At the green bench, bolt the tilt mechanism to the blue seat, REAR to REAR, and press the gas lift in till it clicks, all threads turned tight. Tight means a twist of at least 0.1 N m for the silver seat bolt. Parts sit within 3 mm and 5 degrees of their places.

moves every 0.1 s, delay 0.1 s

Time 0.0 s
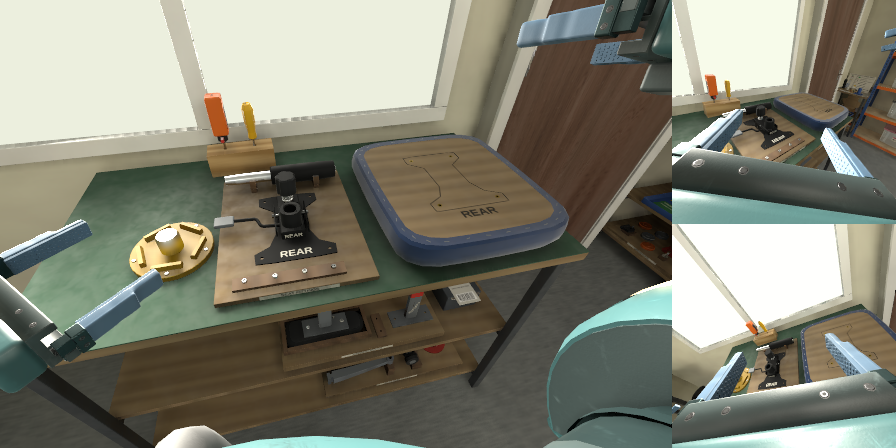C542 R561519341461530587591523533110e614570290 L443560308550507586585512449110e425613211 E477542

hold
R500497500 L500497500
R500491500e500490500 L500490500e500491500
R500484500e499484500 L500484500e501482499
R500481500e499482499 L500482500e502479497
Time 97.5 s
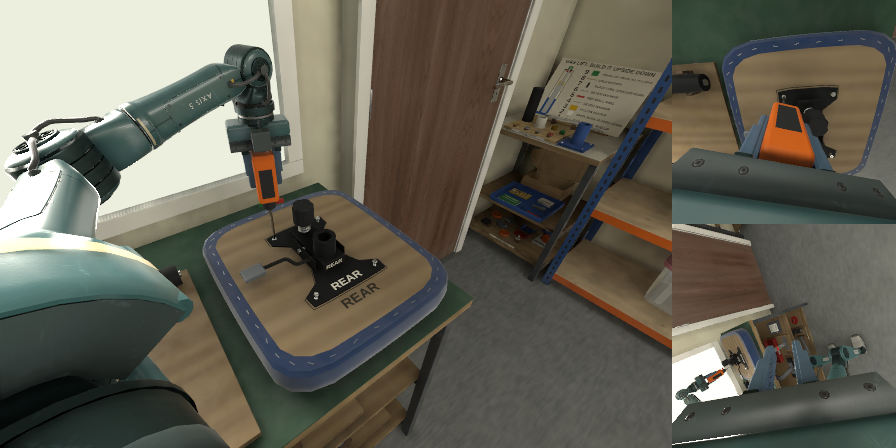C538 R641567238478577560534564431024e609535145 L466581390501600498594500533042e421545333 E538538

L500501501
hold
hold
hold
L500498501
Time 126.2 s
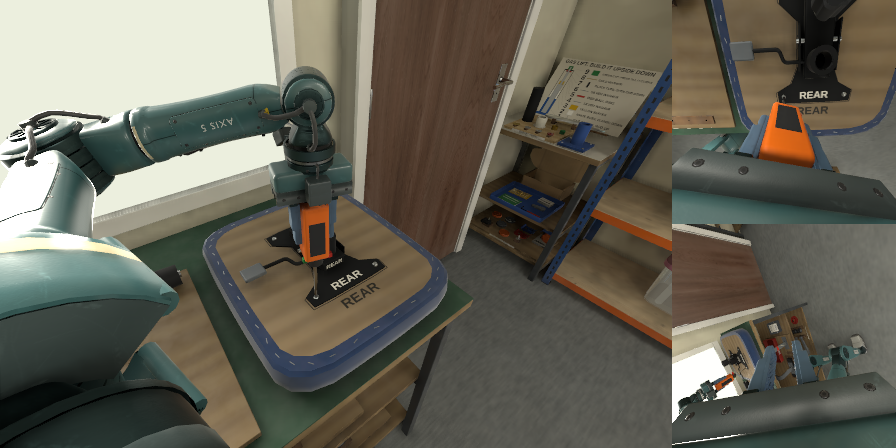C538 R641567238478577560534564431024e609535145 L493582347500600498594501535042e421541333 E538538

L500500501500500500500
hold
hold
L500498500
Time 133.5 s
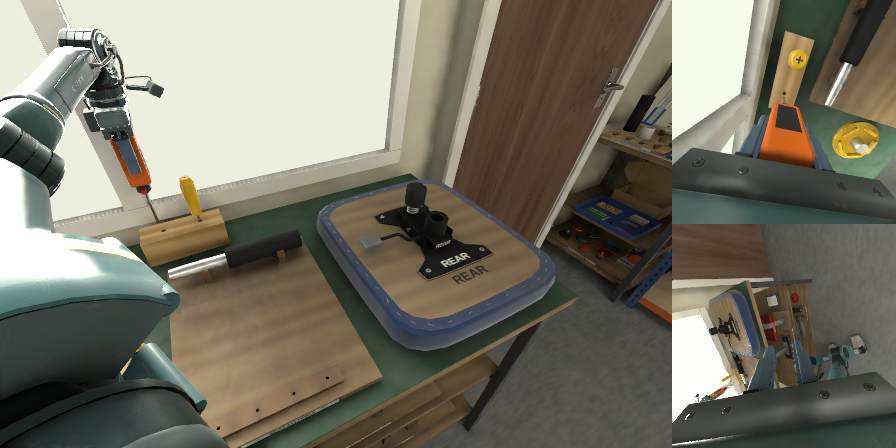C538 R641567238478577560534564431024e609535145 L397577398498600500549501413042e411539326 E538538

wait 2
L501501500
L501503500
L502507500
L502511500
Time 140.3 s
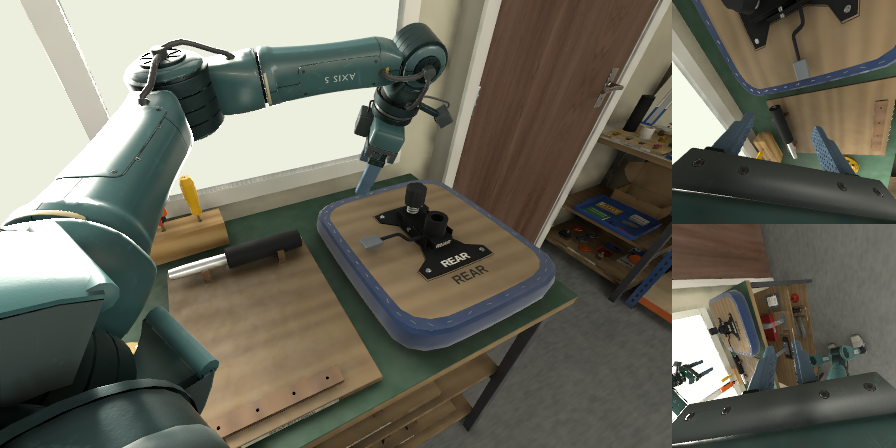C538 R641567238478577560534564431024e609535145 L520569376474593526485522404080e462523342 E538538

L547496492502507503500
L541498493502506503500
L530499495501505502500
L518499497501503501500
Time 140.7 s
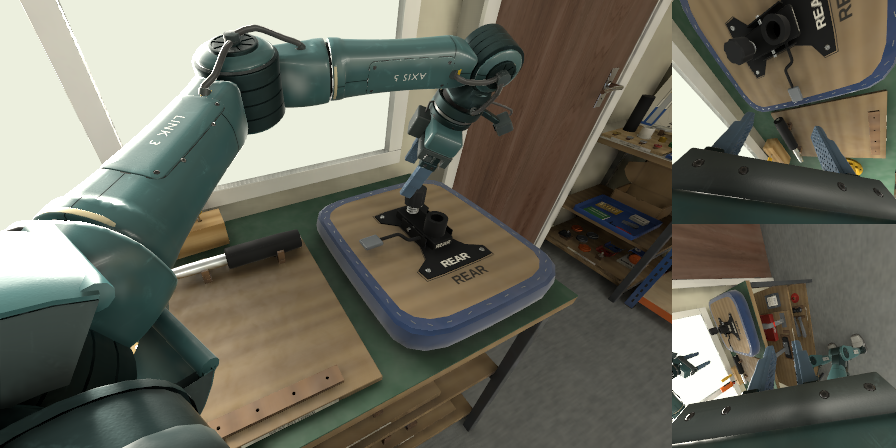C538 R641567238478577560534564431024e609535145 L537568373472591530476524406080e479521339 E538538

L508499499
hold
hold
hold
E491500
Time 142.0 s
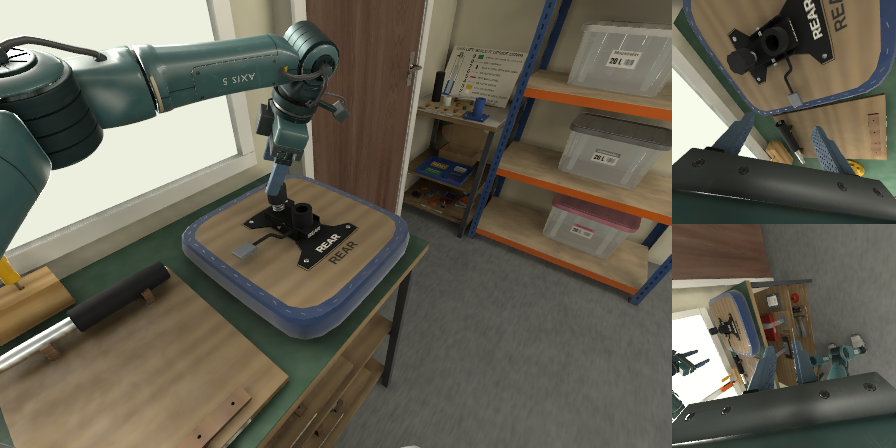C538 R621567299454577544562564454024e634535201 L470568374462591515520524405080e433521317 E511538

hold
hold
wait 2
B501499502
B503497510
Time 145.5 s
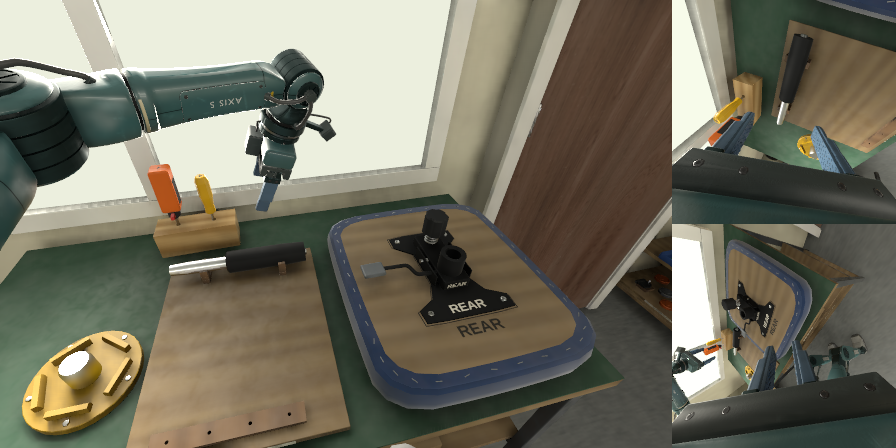C538 R621567300453577543562564454024e634535202 L466580374461591515521524405080e430527318 E511538

L489547503
L489546503500501500500
L488544503
L488540503
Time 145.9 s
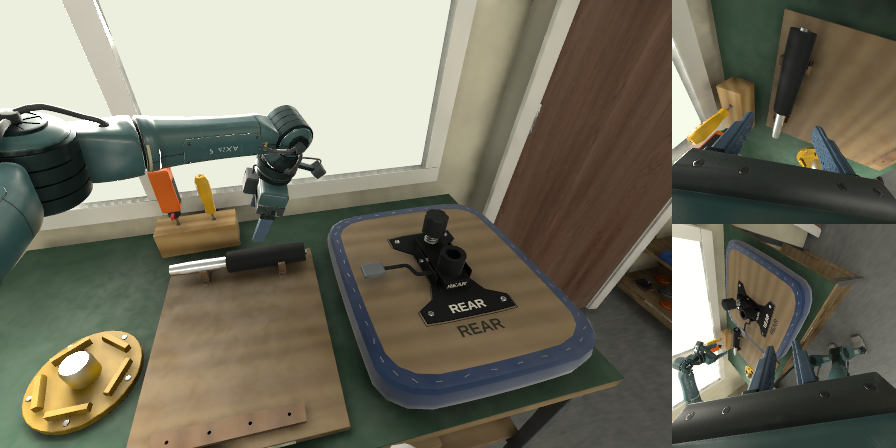C538 R621567300453577543562564454024e634535202 L461599375461591515520524405080e427536318 E511538

L489533503
L491526503
L494516503
L496510501
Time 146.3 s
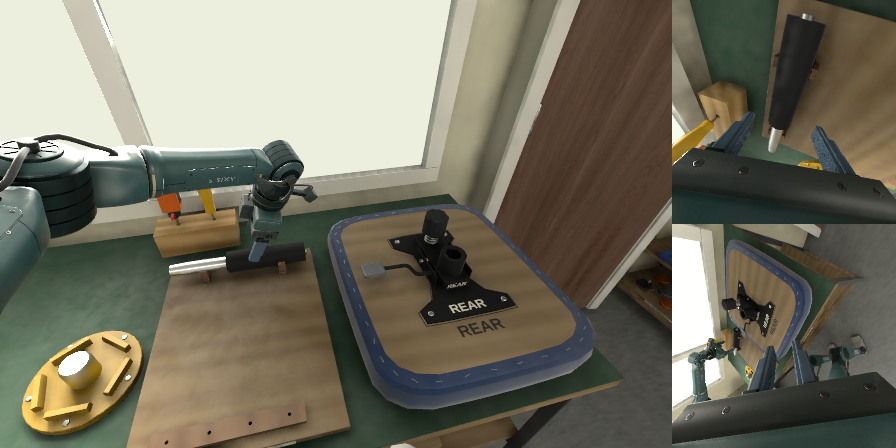C538 R621567300453577543562564454024e634535202 L457610377461591515520524405080e426541318 E511538

L498504501
hold
L500500500
hold
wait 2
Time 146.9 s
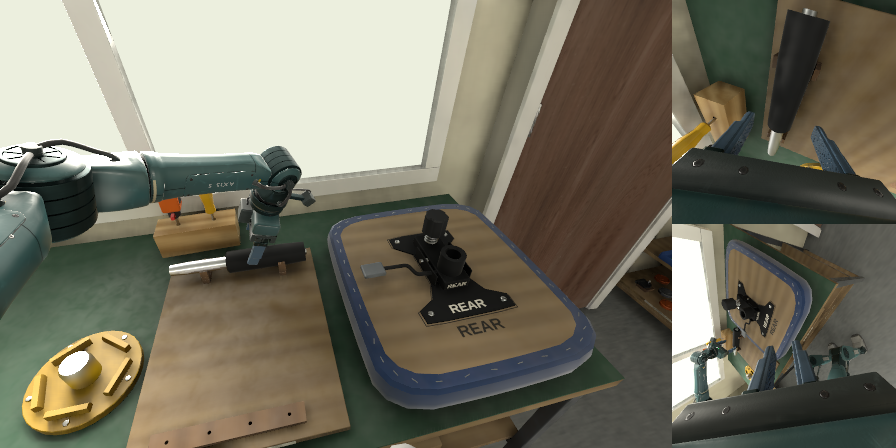C538 R621567300453577543562564454024e634535202 L456612377462591515520524405080e426542318 E511538

hold
L499503501500500500486
L497506501
L495512502
L493516503500499500500
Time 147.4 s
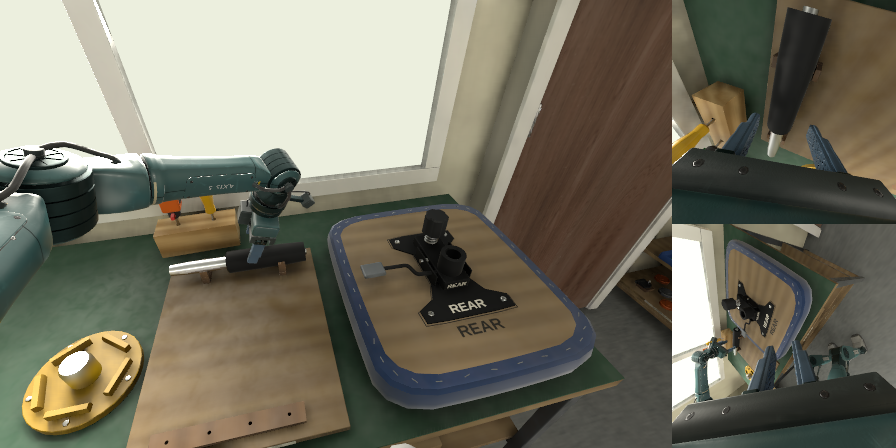C538 R621567300453577543562564454024e634535202 L455614377462591515520524405066e426543318 E511538

L492520504
L492521505
L492520504
L492518503
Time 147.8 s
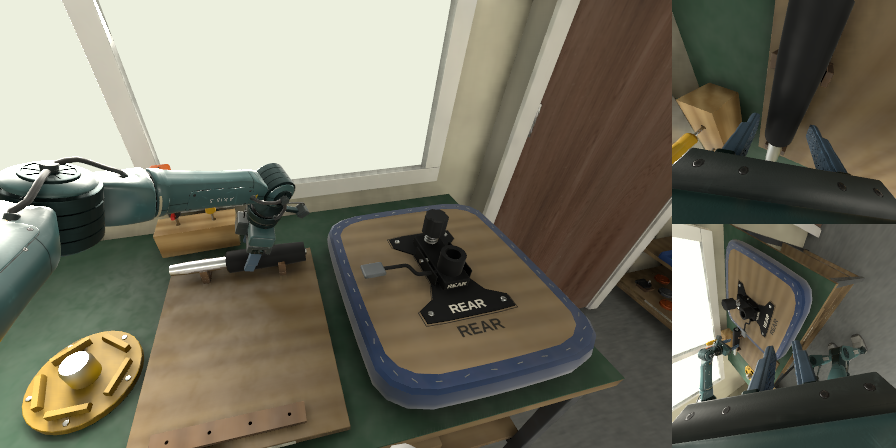C538 R621567300453577543562564454024e634535202 L452622379461591515521524405066e427547318 E511538

L494516503
L495513502
L497509501
L497506501
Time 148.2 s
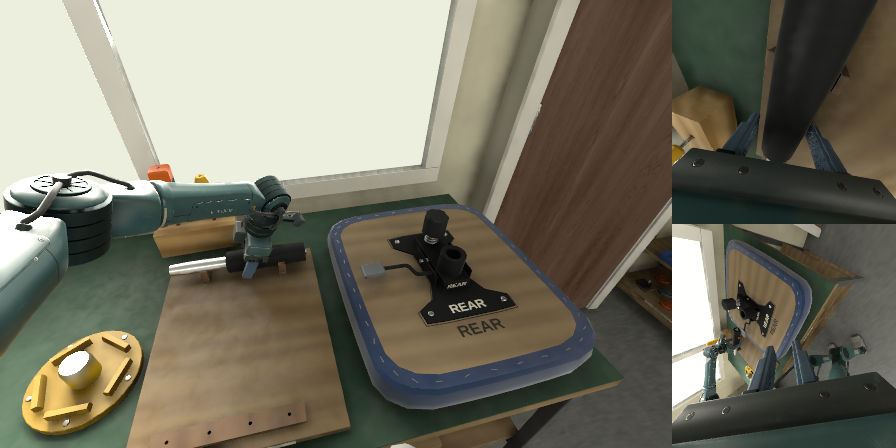C538 R621567300453577543562564454024e634535202 L450628380461591515521524405066e428551317 E511538

hold
hold
L500500500500500500460
L500500500500500500460
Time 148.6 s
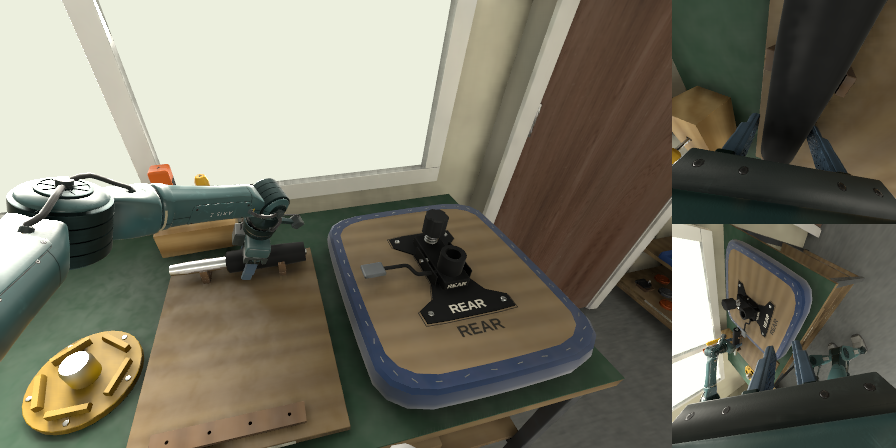C538 R621567300453577543562564454024e634535202 L449629380461591515521524405066e428551317 E511538

L500500500500500499460
L500500500500500499460
L500500500500499500460
L500500500500499500490
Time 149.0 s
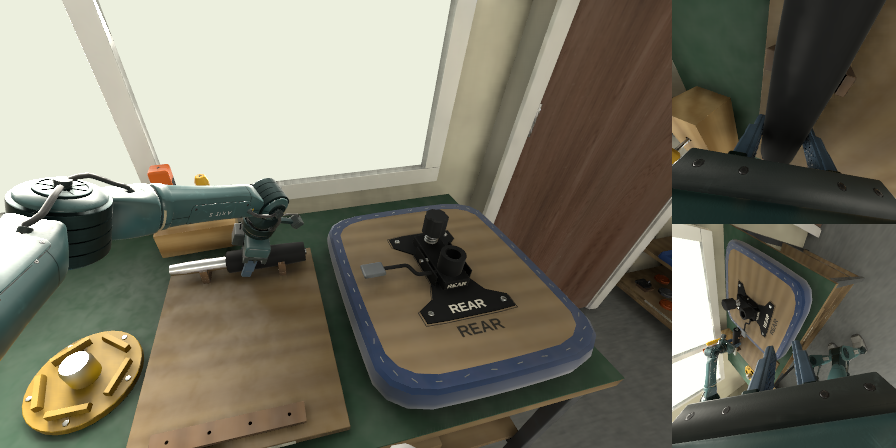C538 R621567300453577543562564454024e634535202 L449629380462591515521524405049e427551317 E511538

L500500500500500500490
L500500500500500500490
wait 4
L500496501
L500492501
L500484501
L503476500
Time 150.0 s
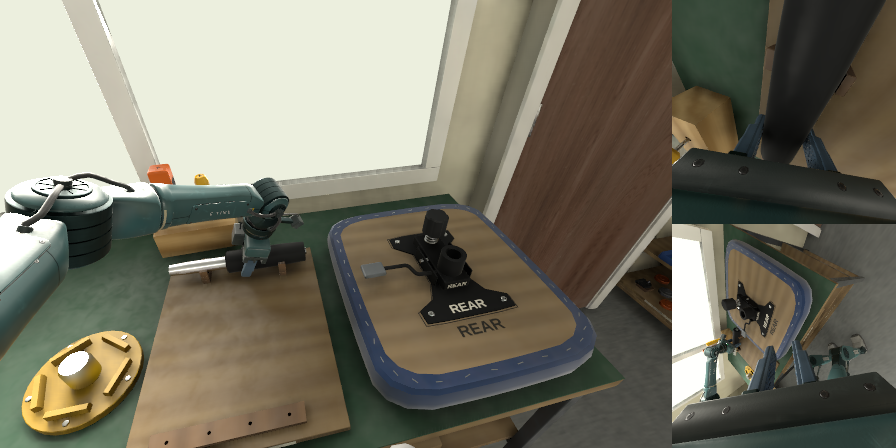C539 R621567300453577543562564454024e634535202 L449628380462591514521523405049e427550317 E511538

L510471499501500497500
L519467498501500494500
L530465497502500491500
L540467496502501488500
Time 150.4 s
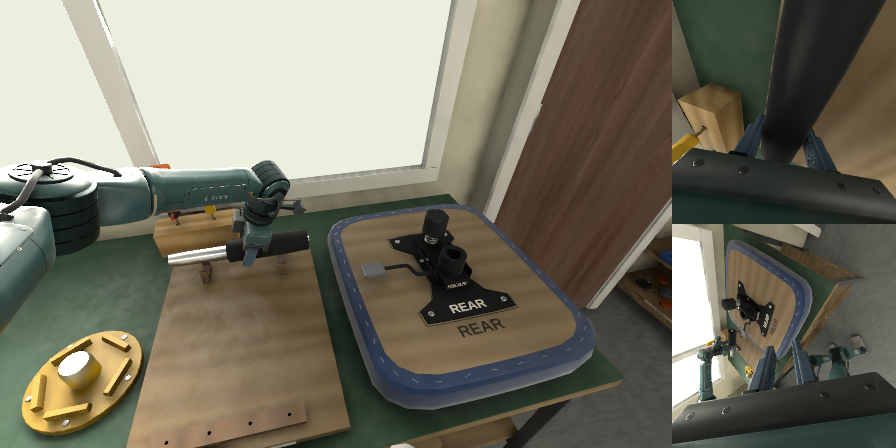C538 R621567300453577543562564454024e634535202 L454617380466593515522524405049e425544317 E511538

L546469494502501486500
L549468494502501484500
L549468494502502484500
L549468494503502483500e505489502
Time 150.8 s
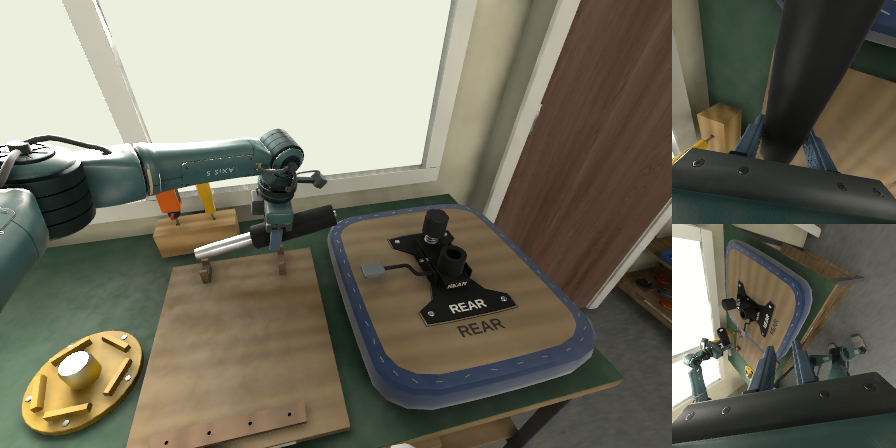C538 R621567300453577543562564454024e634535202 L471606378483597518525522406049e426541317 E511538

L548467493503501483500e503491501
L548467492502501483500e504494501
L547467492502501483500e505494501
L549467492503502482500e505494501
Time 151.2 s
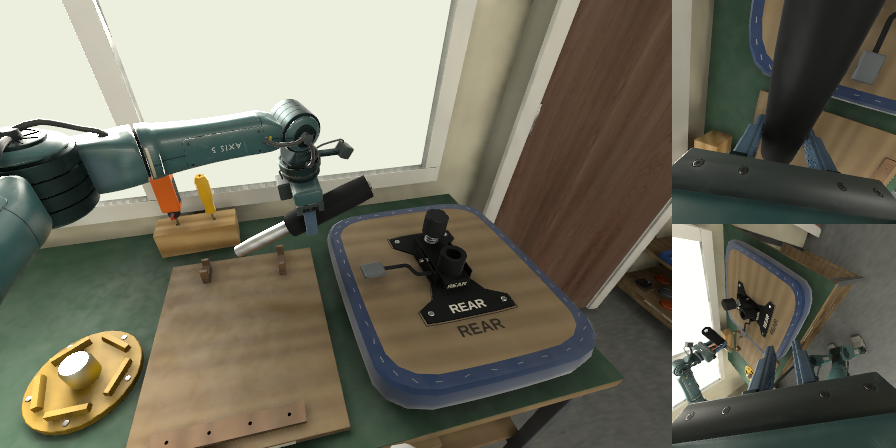C538 R621568300453577543562564454024e634535202 L494592374510597521528518406049e428538318 E511538

L547467492503502481500e504497501
L546467492503501481500e505497501
L545468492503501481500
L544469491503502481500
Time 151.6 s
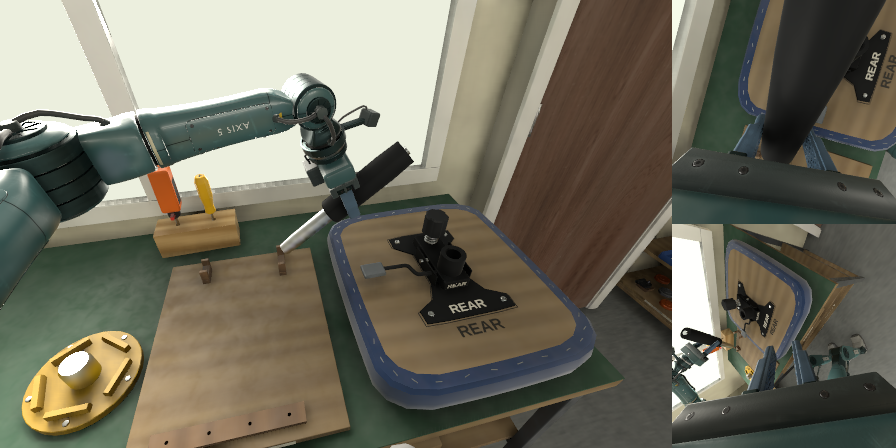C538 R621566300453577543562564454024e634535202 L513578371536590525530514406049e431536318 E511538

L543470491503502481500
L540473491503501481500
L540474491503501481500
L539474491503502481500
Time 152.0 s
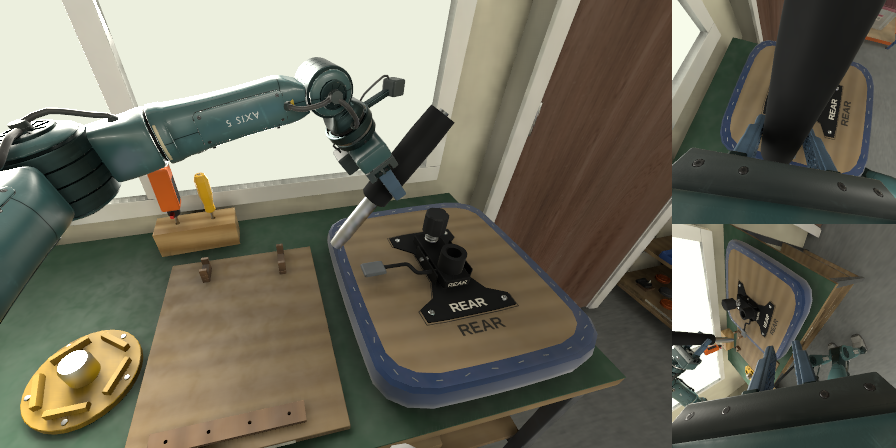C538 R621566300453577543562564454024e634535202 L529568368556578527531510405049e433537319 E511538

L537476491502502482500
L537478491502501481500
L537480491503501481500
L536481491503502482500
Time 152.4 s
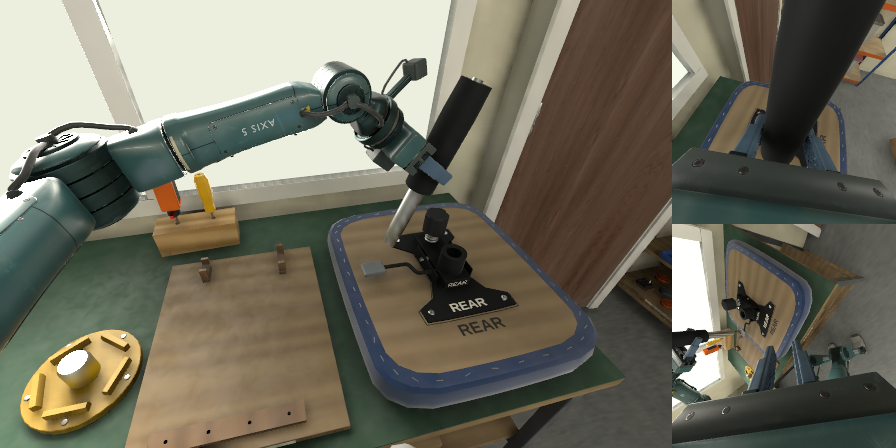C538 R621566300453577543562564454024e634535202 L547558364577557528531504405049e438542320 E511538

L531483491503502484500
L526486493502501486500
L517491495502500490500
L510493497501500493500
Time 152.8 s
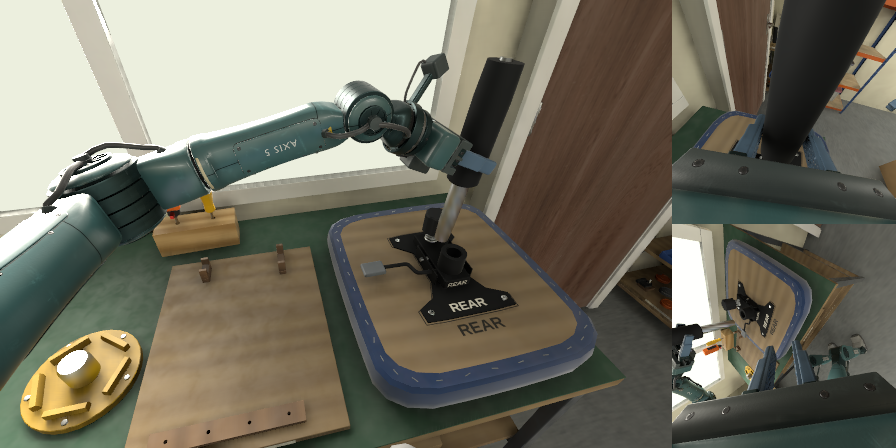C538 R621566300453577543562564454024e634535202 L559553361588540527529501404049e442546320 E511538

L504495498
L501497499
hold
hold
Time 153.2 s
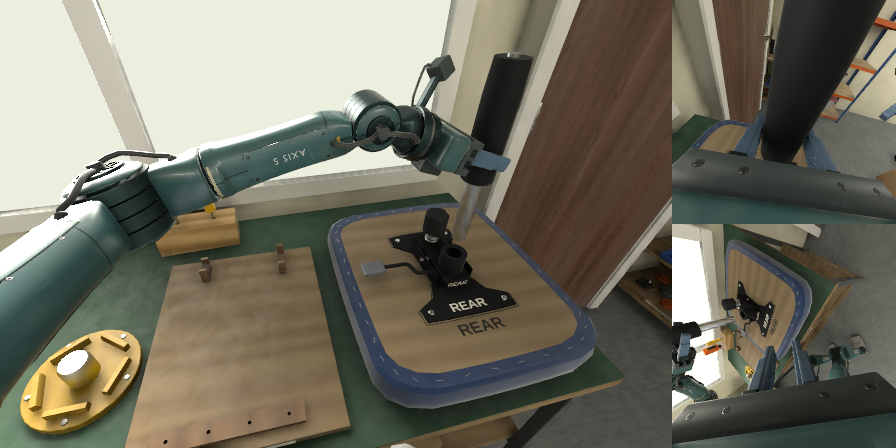C538 R621566300453577543562564454024e634535202 L562552361590535527529500404049e444548320 E511538

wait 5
L499497499
hold
hold
hold
L500500499
L500503499501500499500
L501508499
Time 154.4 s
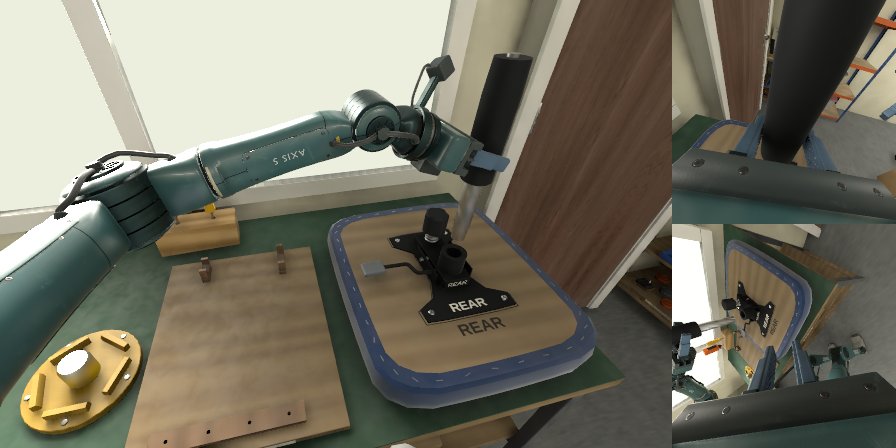C538 R621566300453577543562564454024e634535202 L562552361590534528529500404049e443548320 E511538

L501511500501500499500
L501512500501500499500
L501513500502500499500
L501511500
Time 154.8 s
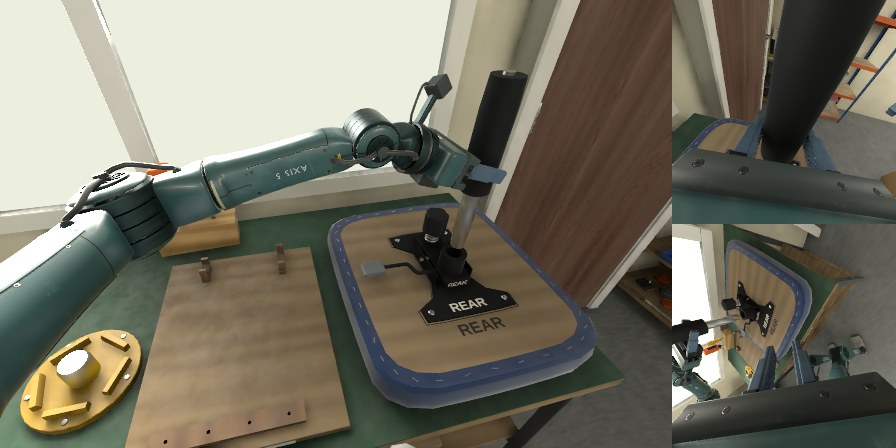C538 R621566300453577543562564454024e634535202 L562557361590533528529501404049e443551319 E511538

L500509499
L499507499
L499505499
L500503499
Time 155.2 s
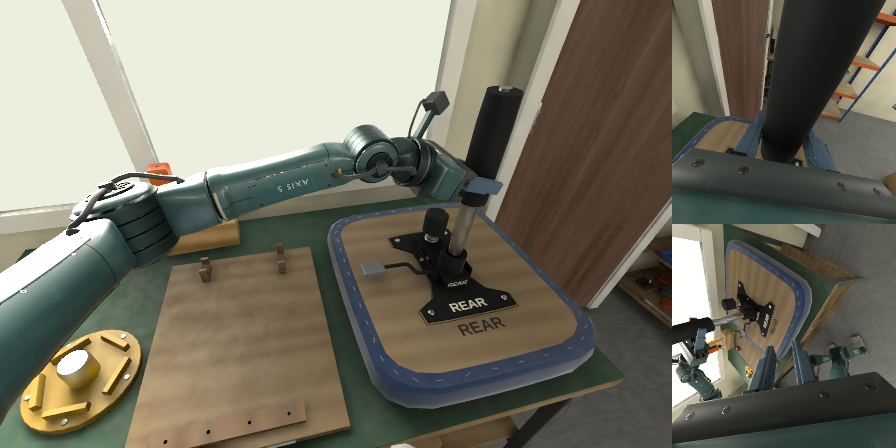C538 R621566300453577543562564454024e634535202 L562562361590533528529502404049e443554319 E511538

L500502499
hold
hold
L499497500
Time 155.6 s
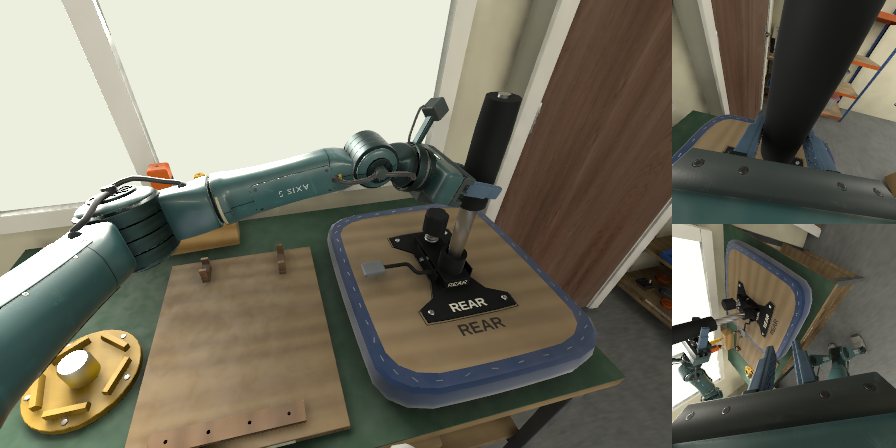C538 R621566300453577543562564454024e634535202 L563563361590533528529502404049e443555319 E511538

hold
L499498500
L500503499
L500509499
L500514499
L499514500
